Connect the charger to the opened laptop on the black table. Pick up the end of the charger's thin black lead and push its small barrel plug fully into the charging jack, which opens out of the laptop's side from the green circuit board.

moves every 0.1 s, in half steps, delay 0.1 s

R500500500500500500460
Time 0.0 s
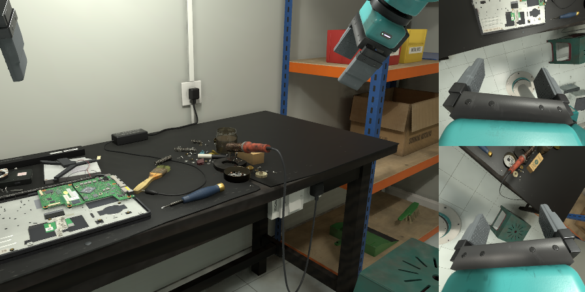C519 R557522423462581544517460590094 L433514352494588546598496522094

R489510510497500501460
R473524527496502505460
R452540540492504509461
R437552545489506510500
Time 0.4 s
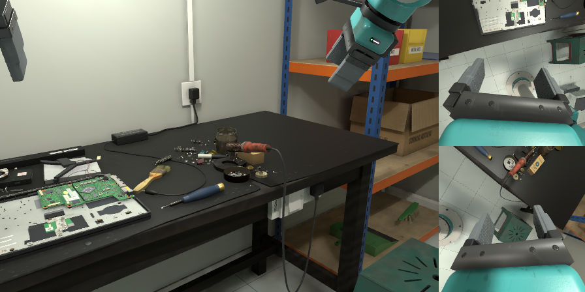C519 R551527428460581542520463591065 L433514352494588546598496522094

R425560542488504512500
R419562535487504514500
R414560528489502515500
R411558520489502515500
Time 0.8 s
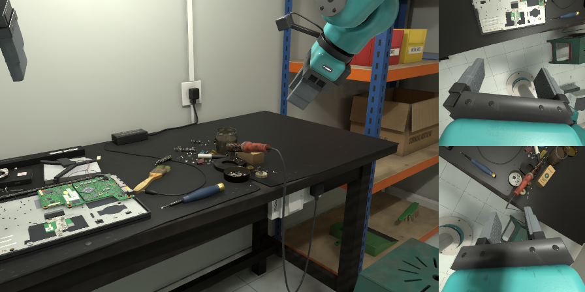C519 R534540436453581536526474593044 L433514352494589546598496522094

R408558512491502516500
R407556508492502514500
R405552502492502514500
R402552499493502517500
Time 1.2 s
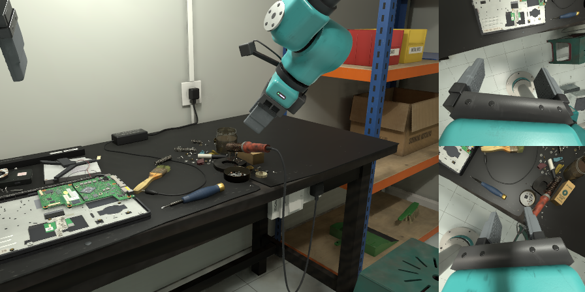C519 R513553437444577531530484594044 L433514352494589546598496522094

R406548496495502517500
R401546492493502517500
R402542490494502515500
R402540490495502515500
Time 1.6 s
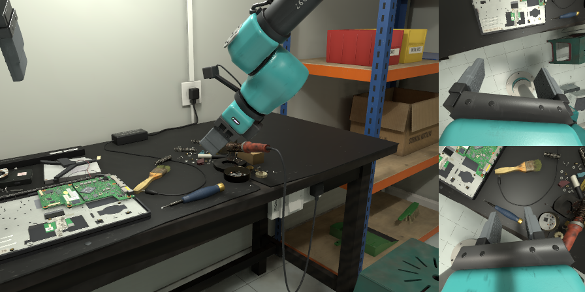C519 R494562436437572529532491594044 L433514352494589546598496522094

R401538487497504518500
R399538487497504518500
R412532488498502514500
R432522490499502513500
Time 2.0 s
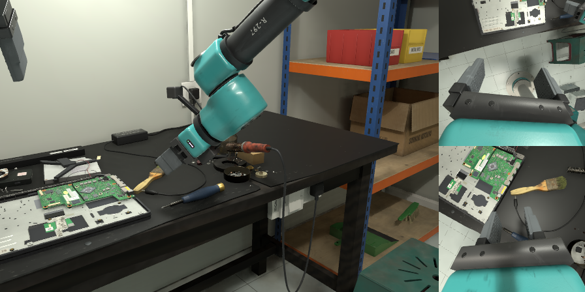C519 R472571433429565528535498593044 L433514352494589546598496522094

R461510494499502508500
R486504498
hold
R502500501
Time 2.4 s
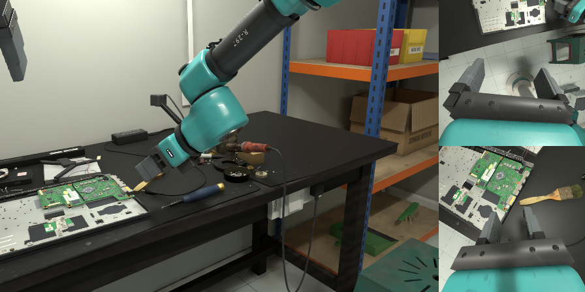C519 R465573432427562529536500593044 L433514352494588546598496522094

hold
hold
R495510517498504499486
R487522534496506498500
R487534536496506498500
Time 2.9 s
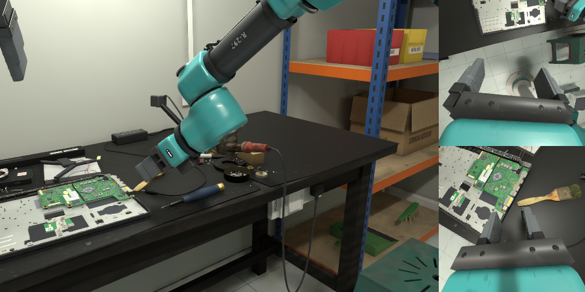C519 R464575435428562529538501592038 L433514352494588546598496522094

R488538532
R492546523500504500500
R494548513
R497536507
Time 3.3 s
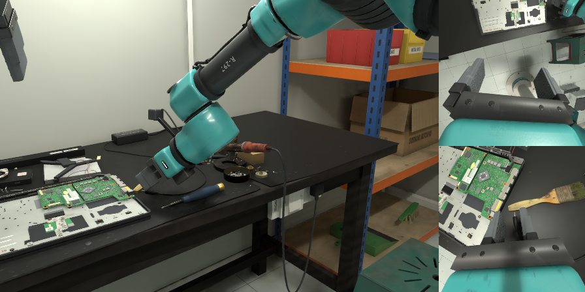C519 R462585441429563531541502591030 L433514352494588546598496522094

R499518502
hold
R500504500
hold
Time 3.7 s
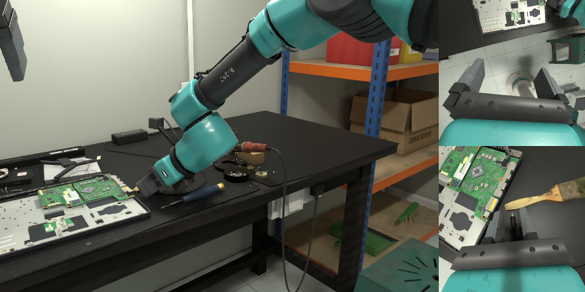C519 R461587441429563531541501591030 L433514352494588546598496522094

hold
R500502500498500499470
hold
hold
hold
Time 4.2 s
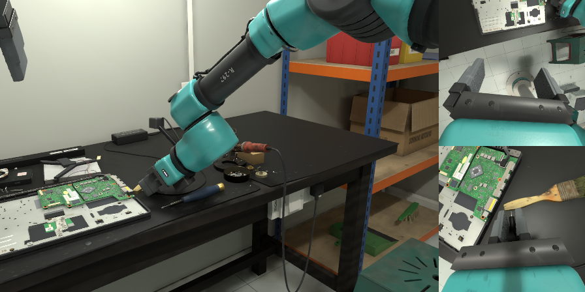C519 R462587442429563531541502591010 L433514352494588546598496522094

hold
hold
R501494498501494498500
R501488498502488496500
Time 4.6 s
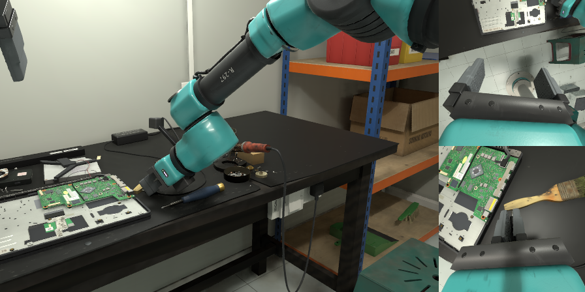C519 R462587441429564530539501592009 L433514352494588546598496522094

R502484501504480495500
R501484498505472493500
R502486496506470492500
R500488496507468490500
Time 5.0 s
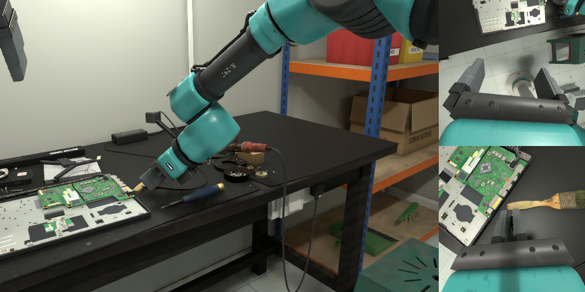C519 R462583441427566518521496598009 L433514352494588546598496522094

R500492496508468491500
R500494491508468492500
R500496491506468492500
R500496491506468492500
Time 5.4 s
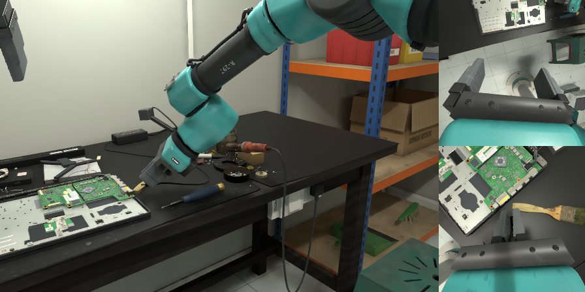C519 R462582439429570504496490599009 L433514352494588546598496522094

R497498492506468492500
R497500492506468492500
R495502491507468490500
R495504491507468490500
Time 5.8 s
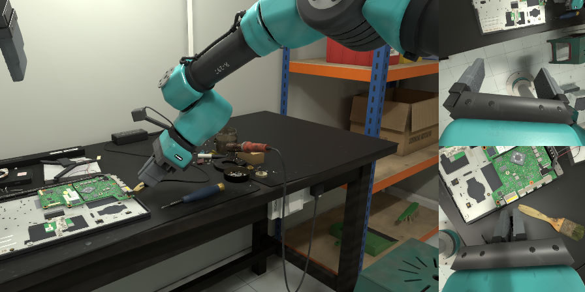C519 R461582438434574492475487596009 L433514352494588546598496522094

R493504491508468492500
R493504491506470492500
R492504492505478493500
R493504495504484495500
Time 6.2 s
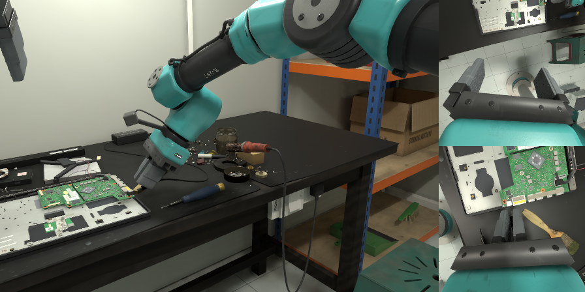C519 R460582435442580481451485586009 L433514352494589546598496522094

hold
R498500499
R500500500500500500500
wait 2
R496502498
R493502497
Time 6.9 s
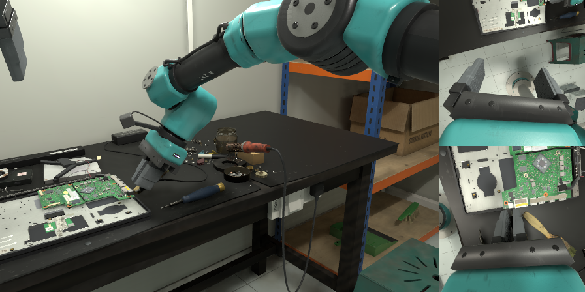C519 R459583435444580480448484584009 L433514352494588546598496522094

R493502497
R494500498
R497500497
R500498496
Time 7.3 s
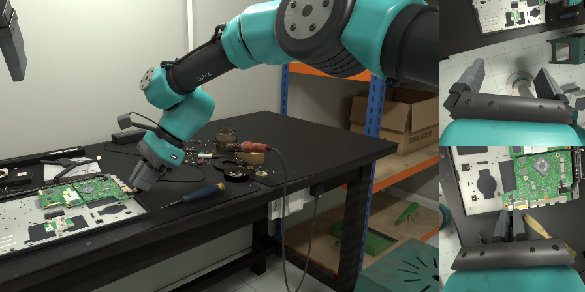C519 R458583434444580480448485584009 L433514352494588546598496522094

R499498497500498500500
hold
R496500498500500500500
R499500497499500502500
